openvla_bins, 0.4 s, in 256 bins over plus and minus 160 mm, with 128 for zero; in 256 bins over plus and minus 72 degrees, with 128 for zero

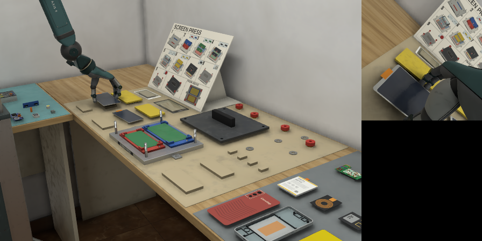R -295 -92 1743, 5 93 37, 88 -21 42, 69, tips 15 3 124, 21 86 125, 4 87 125. Base. Camera 568, -3 -93 -36

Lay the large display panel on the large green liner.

129 81 135 128 124 126 143 128 128 128 128 128 128 128 128 128 128 128 128
